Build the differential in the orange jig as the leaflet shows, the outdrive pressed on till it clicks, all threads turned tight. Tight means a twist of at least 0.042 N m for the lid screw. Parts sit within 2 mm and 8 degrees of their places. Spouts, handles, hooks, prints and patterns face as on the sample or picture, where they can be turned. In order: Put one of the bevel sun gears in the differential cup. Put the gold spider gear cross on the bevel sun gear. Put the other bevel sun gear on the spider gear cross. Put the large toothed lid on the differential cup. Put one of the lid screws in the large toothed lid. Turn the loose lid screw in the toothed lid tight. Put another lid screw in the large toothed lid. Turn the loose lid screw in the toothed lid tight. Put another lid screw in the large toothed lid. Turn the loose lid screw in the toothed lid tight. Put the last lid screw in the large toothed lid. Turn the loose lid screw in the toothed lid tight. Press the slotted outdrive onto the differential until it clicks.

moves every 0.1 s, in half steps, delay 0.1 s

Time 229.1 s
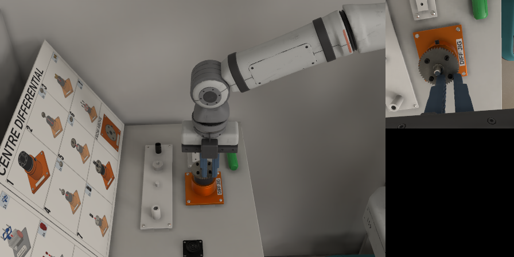C540 R505683425500600500599500512010e593592422

R506500505500380500500
R506500505500378500500
R504500505500378500500
R502500508502380499500
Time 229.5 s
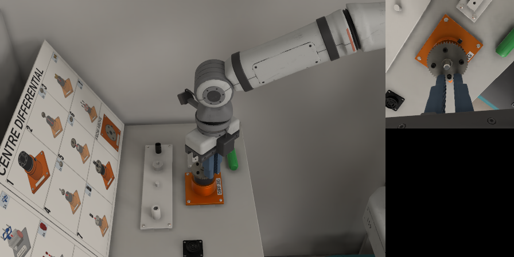C540 R507683425500600500555500584010e594592423

R502500508502384499500
R502500506500394500500
R501500504500432500500
hold
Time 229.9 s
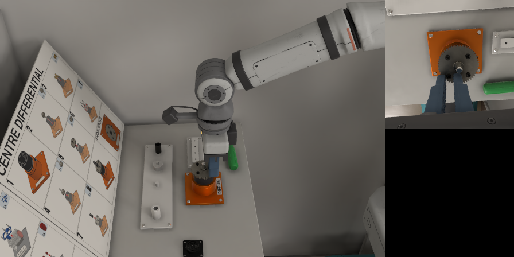C540 R507683427500600500479500598010e594592423

hold
hold
R499500498500508500490
R499500498500522500500
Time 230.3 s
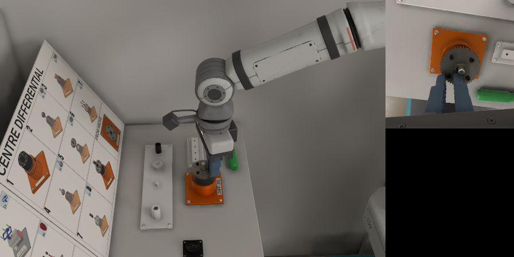C540 R507683427500600500475500597010e594592423

R499500496500554500500
R501500496500586500500
R498498494500608500500
R498498494498618501500
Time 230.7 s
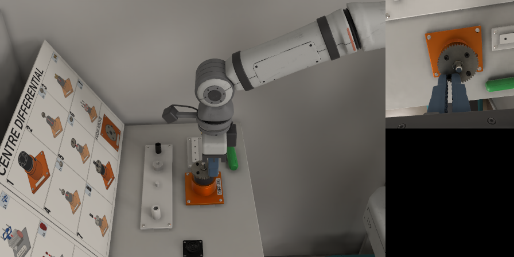C540 R507683426500600500521500598006e594592423

R496498495498620501500
R494498495500620500500
R493498496500620500500
R493498498500618500500
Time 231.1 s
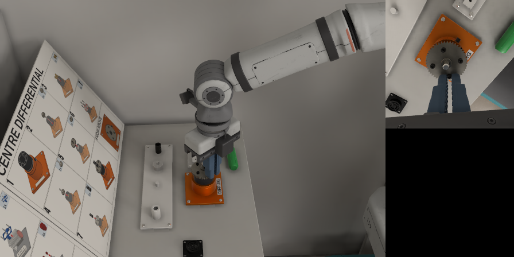C540 R506683425500600500588500547006e593592422

R494498500501600502500
R496498499501570502510
R498498501500510500505
R502498499500450500500
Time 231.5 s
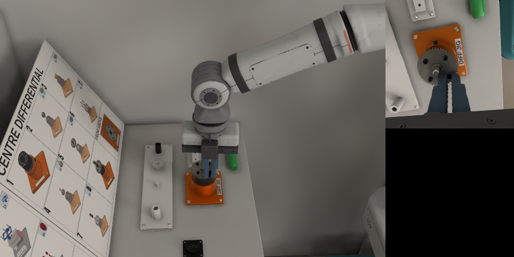C540 R505683424500600500599500487011e592592422

R506500500500408500500
R509500501500388500500
R507500504500380500500
R506500505500378500500
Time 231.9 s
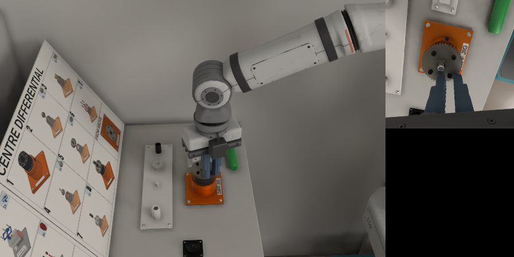C540 R506683425500600500585500552010e593592422

R504500505500380500500
R502500508500380500500
R502500508500382500500
R500500506500396500490
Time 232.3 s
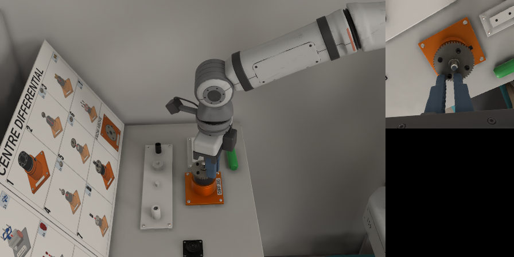C540 R507683426500600500514500599010e594592423

R499500504500442500500
R500500500500494500500
R501500498500548500500
R501500496500588500500
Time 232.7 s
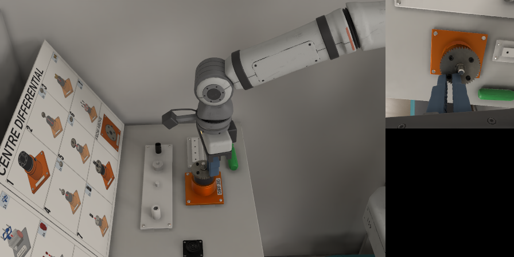C540 R507683426500600500485500599006e594592423

R500500494500610500500
R498500494500618500500
R496500495500620500500
R494500495500620500500
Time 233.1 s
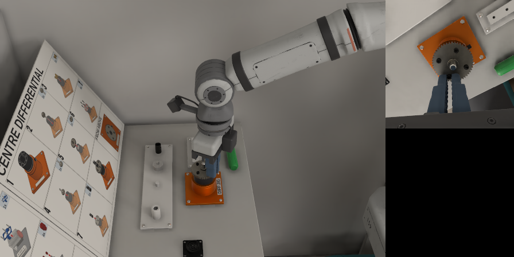C540 R506683425500600500560500580006e594592423

R494500495500620500500
R493500498498618501500
R493500498498600501500
R496500499500570500510
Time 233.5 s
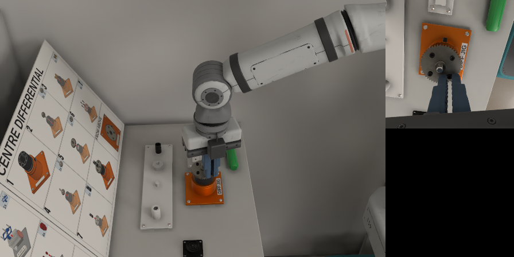C540 R505683425500600500600500507006e592592422

R498500499500510500505
R502500499500450500500
R507498502500408500500
R507498502500388500500
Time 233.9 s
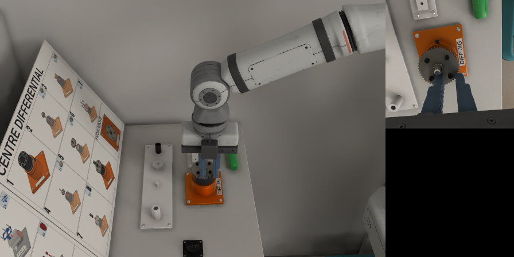C540 R505684425500600500599500512012e593592422

R507498502500380500500
R506500505500378500500
R504500507500378500500
R502500508500380500500
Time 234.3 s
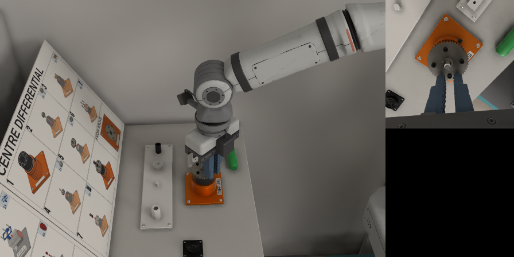C540 R506683425500600500555500584011e594592423

R502500506500384500500
R502500506500396500490
R501500504500440500500
R500500500500494500500
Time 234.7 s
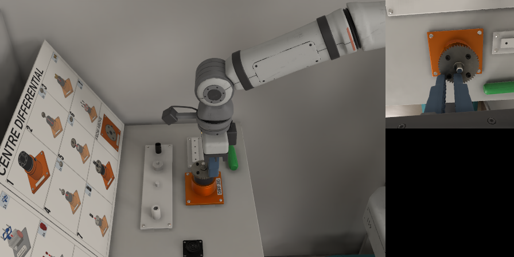C540 R507683427500600500480500598010e594592423

R499500498500550500500
R499500496500588500500
R498500494500608500500
R496500495500618500500
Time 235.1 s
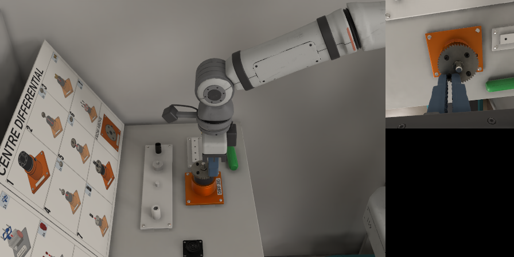C540 R507683426500600500521500598006e594592423

R494500495500622500500
R494500495500622500500
R493500496500620500500
R493500498501616502500
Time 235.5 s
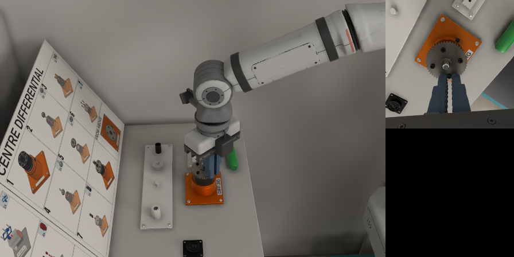C540 R506683425501600500589499546006e593592422

R494500500501600502500
R494500500501570502510
R498500501498510501505
R502500499498450501500
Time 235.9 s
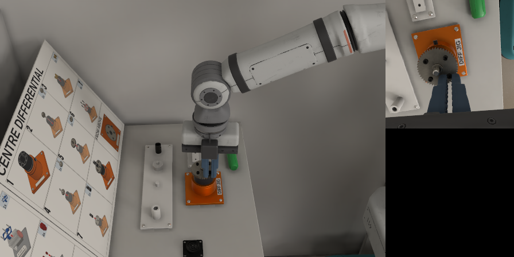C540 R505683424500600500599500487008e592592422

R506500500500408500500
R507498502501388502500
R506498505501380502500
R506500505500378500500
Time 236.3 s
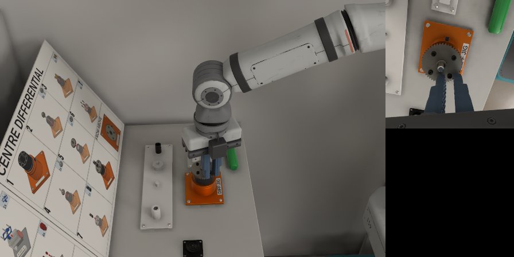C540 R506683425500600500585501552011e594592423

R504500505502378499500
R504500507502380499500
R502500508500384500500
R500500506500394500500
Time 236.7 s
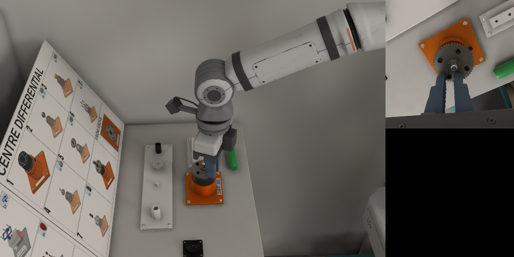C540 R507683426500600500514500599011e594592423

R499500504500434500500
R501500502500474500500
R500500500
hold
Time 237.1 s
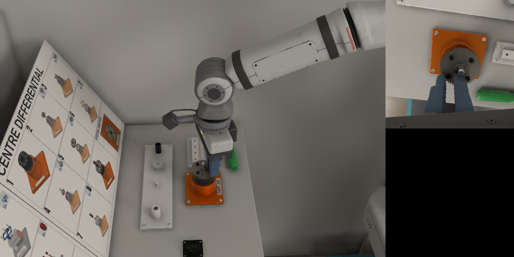C540 R507683427500600500474500597011e594592423

R500500500500502500490
R502500499500508500500
R501500498500522500500
R501498498500554500500
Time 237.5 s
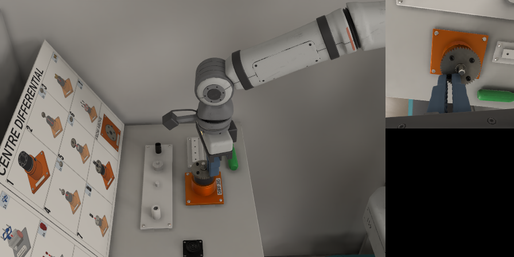C540 R507683426500600500481500598006e594592423

R503498495500586500500
R500498494500608500500
R500498494500618500500
R498498494499620498500
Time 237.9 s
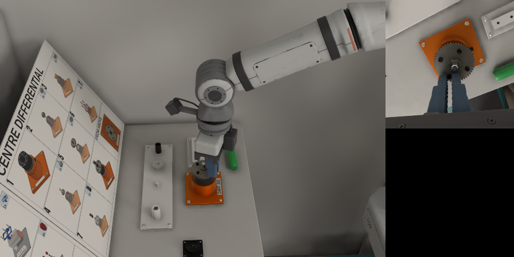C540 R507683425500600500551500586006e594592423

R496498495499620498500
R494498495500622500500
R494498495500618500500
R495498497498600501500
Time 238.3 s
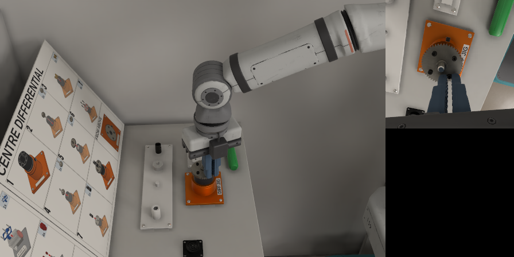C540 R505683425500600501599499516006e593592422

R496498499498570501510
R499498498501510502504
R504498499501450502500
R506500500500408500500
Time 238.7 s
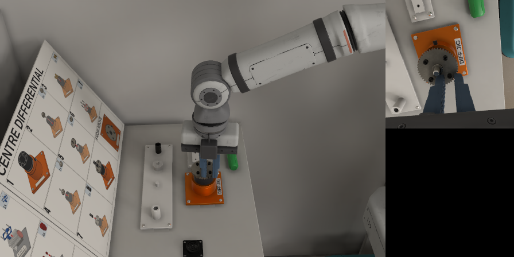C540 R505683424500600500600500504010e593592422

R505500503500388500500
R505500503500380500500
R506498505500378500500
R504500507500378500500
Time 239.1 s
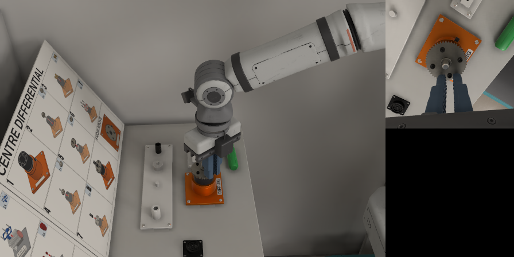C540 R506683425500600500564500577009e594592423

R504500507500380500500
R502500508502384499500
R500500506502396499491
R499500502500440500500
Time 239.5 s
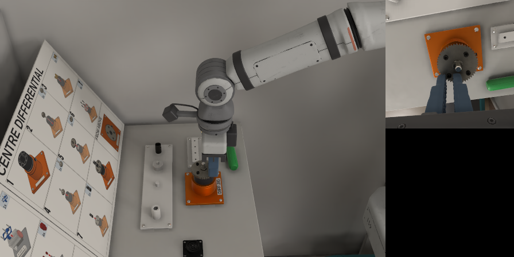C540 R507683426500600500486500599009e594592423

R500500500500494500500
R501500498500550500500
R501500496500584500500
R501500496500586500500
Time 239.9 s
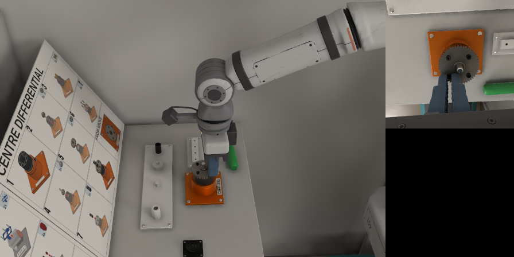C540 R507683426500600500510500599005e594592423

R501500496500566500510
R502500499500510500505
R502500501500452500500
R501500504500412500500
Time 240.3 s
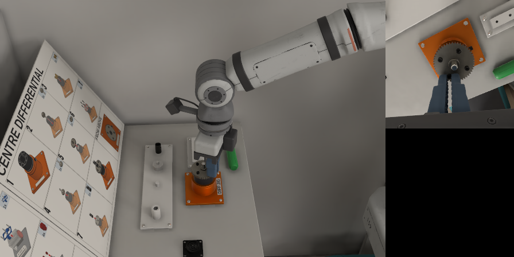C540 R507683426499600500522500598005e594592423

R502500506499402498500
R501500504499432498500
R501500502500474500500
R500500500
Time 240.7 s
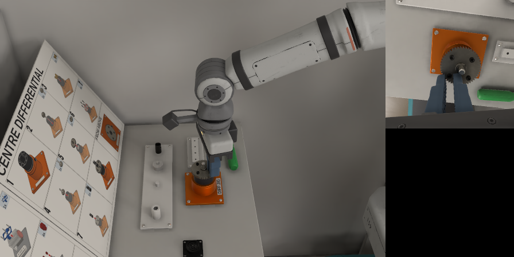C540 R507683427500600500474500597010e594592423

hold
hold
hold
R500498500500508500490
R500498500500520500500
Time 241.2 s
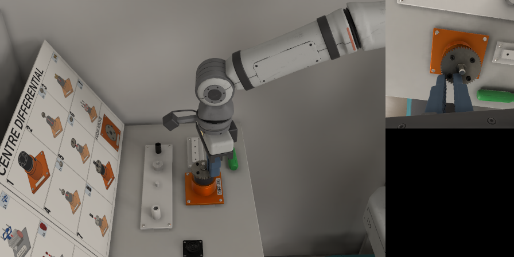C540 R507683427500600500477500597010e594592423

R501500498500552500500
R501500496500582500500
R501500496500588500500
R499500496500568500505
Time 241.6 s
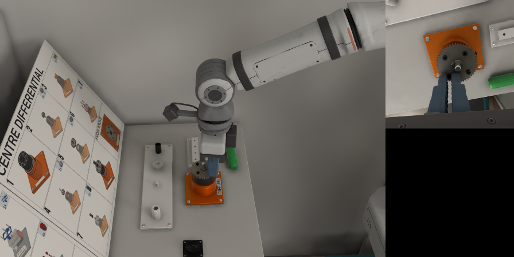C540 R507683426500600500525500597005e594592423

R500500500500510500500
R501500504500450500500
R502500506500412500500
R499500504500402500500
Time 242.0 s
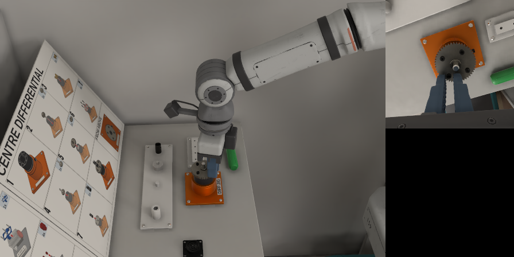C540 R507683426500600500503500600010e594592423

R499500502500434500500
R501500502
hold
R500500500500500500500
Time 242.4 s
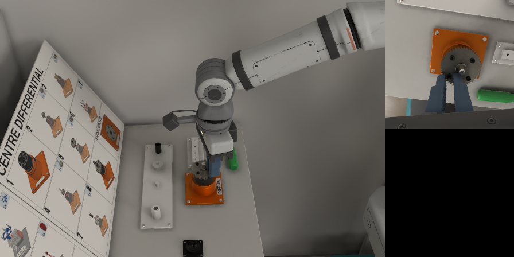C540 R507684427500600500475500597010e594592423

hold
R500500500500506500500
R501498498500542500500
R501498496500580500500
R500500494500598500500
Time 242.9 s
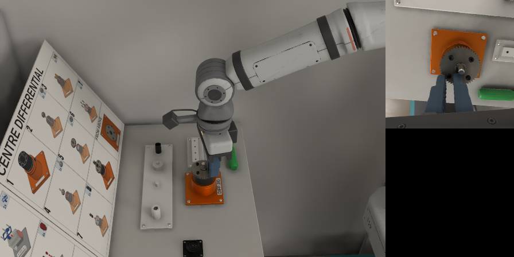C540 R507683426500600500494500600010e594592423

R498500494500596500490
R499500496500562500500
hold
hold
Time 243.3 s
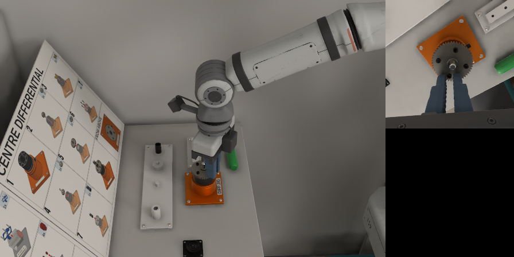C540 R507683425500600500547500588006e594592423

R500500500500506500500
R499500498500534500500
R499500496500562500500
R497500497498578501500
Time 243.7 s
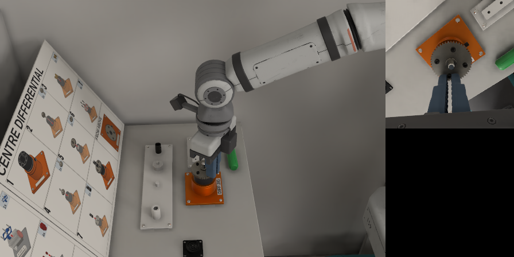C540 R506683425500600501561500579005e594592422

R497500497498582501500
R497500497500582500500
R495500497500582500500
R496500499498584501500
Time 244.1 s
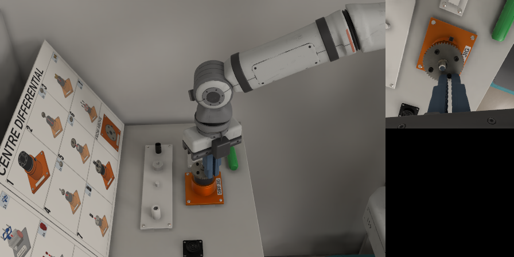C540 R506683425500600501595500533005e593592422

R496500499498578501500
R498500501500550500500
hold
R500500500
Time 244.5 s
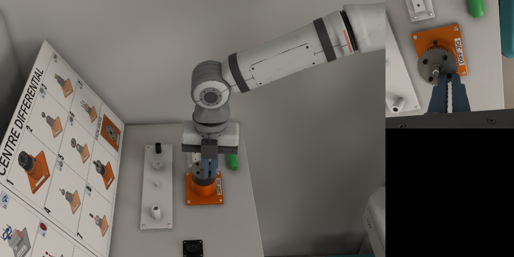C540 R505683424500600500599500488005e592592422

hold
R500500500500500500510
R500500500500500500506
hold
hold
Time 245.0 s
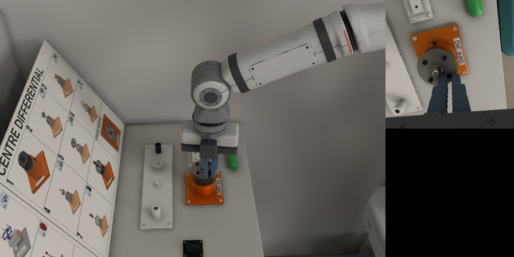C540 R505683424500600500599500488011e592592422

R500498500
R500490500
R500480500
R499468502500496500500
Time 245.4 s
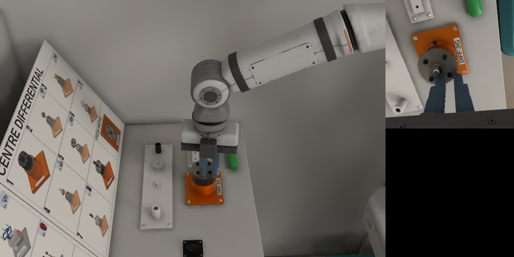C540 R505681424500600500599500488011e593592422

R495460506500492500516
R488468516500480500500
R477484526500468500500
R466496540500452500500
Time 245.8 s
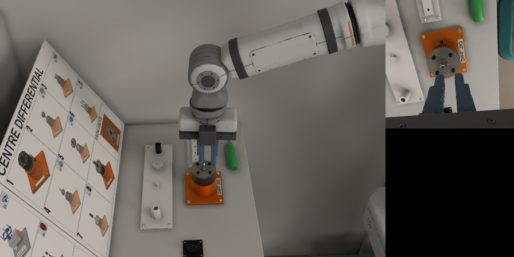C540 R502675428500600500600500502023e592593423

R456498549500440500500
R452500556500432500500
R449500558500428500500
R449500559500426500500
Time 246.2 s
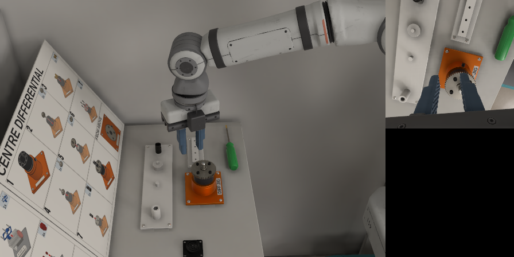C540 R492675439500600500588500548027e583597428

R449502558501424502500
R452512554501424502500
R455522551502426501500
R460536548502428499500
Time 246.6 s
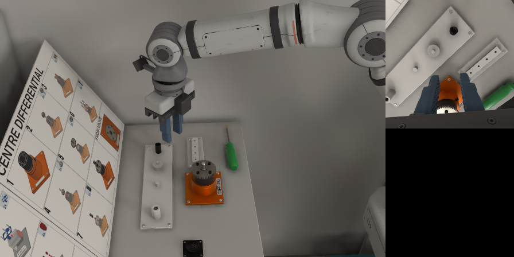C540 R482677450500600500550500586027e573605433

R464546540500428500500
R470546532500438500500
R477538526501450502500
R486526517501464502500
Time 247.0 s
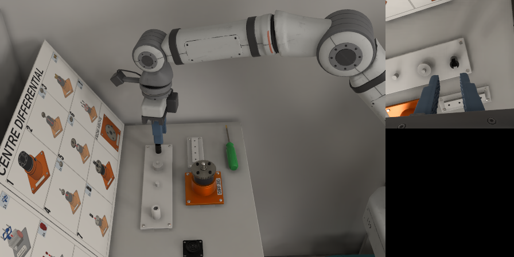C540 R476687458500600500507500600027e565612437

R491516511501478502500
hold
R499502502500498500500
hold
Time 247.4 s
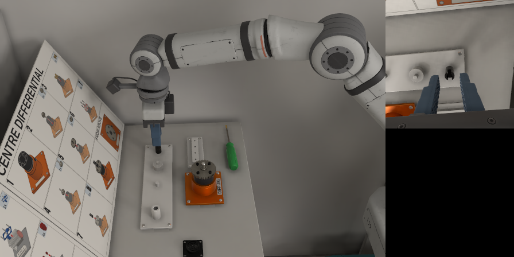C540 R474689459500600500497500600027e564613438

hold
R502506499
R502512499
R502520499
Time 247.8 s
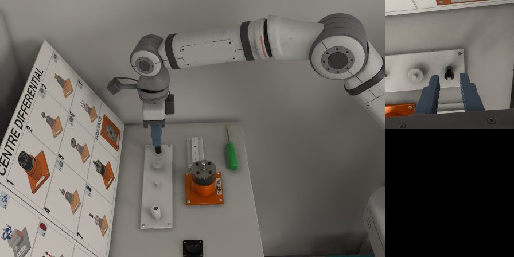C540 R475690459500600500497500600027e564613438

R502526499
R502524499
R500516500
R500508500
